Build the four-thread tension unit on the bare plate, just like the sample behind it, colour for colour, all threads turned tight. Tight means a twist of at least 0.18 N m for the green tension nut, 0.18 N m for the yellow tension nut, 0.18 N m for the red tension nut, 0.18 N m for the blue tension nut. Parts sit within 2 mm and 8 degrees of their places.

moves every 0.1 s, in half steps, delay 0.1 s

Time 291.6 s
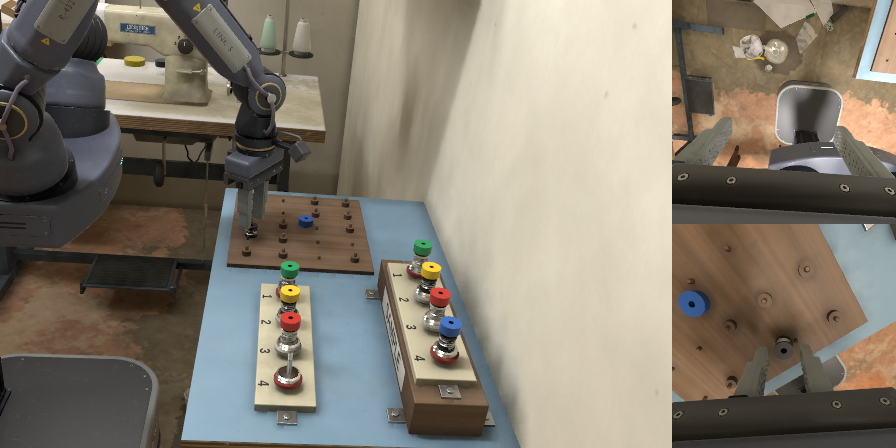C527 R478639518500600500456500410033e433521493 L449582614500600500509500400110e374510635

R499520499
R499518501
R497510500
hold
hold
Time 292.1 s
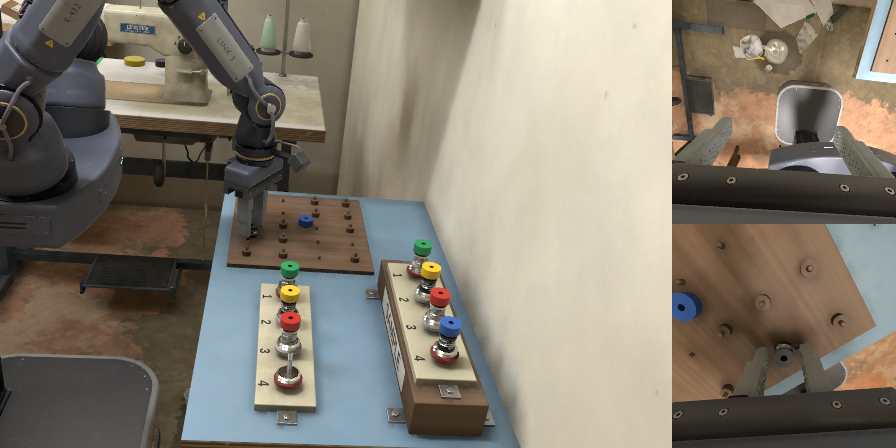C527 R478643518500600500456500410033e436523494 L449582614500600500509500400110e374510635

hold
R500498500500500500482
hold
hold
R497500500
hold
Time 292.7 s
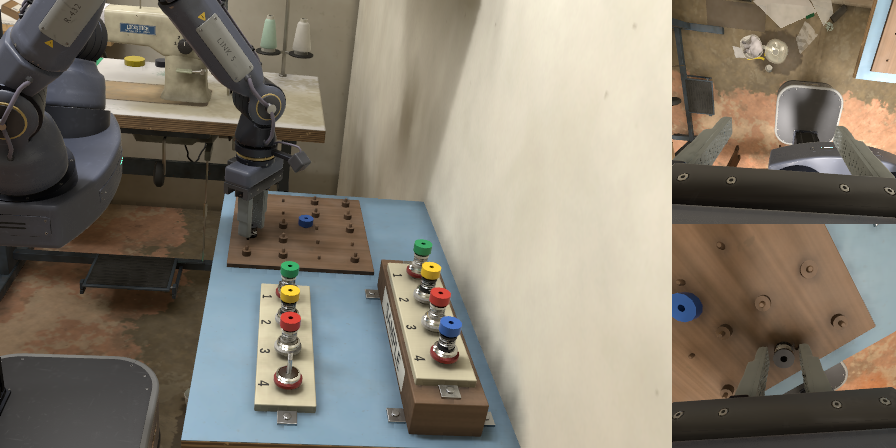C527 R478643518500600500456500410025e436523494 L449582614500600500509500400110e374510635

hold
R499492499
R499472499500500500494
R499450499500498500500
R500428494500496500500
